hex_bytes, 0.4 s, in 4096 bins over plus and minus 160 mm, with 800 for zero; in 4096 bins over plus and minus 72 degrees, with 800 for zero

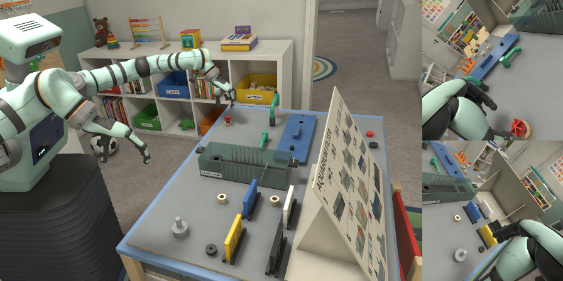R -234 361 547, 0 100 0, 100 0 -9, 81, tips 13 -10 103, 18 89 104, 3 90 105. L 2 504 1071, 0 100 0, -91 0 42, 25, tips 13 -12 105, 13 -62 105, 5 -36 62. Base. Camera 1364, -6 52 85, 99 11 0

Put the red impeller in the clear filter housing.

8008008008008008000008008008008008008008008008007F47FD816800800800BE97EB82780A7F377D81A8007F380D800800800
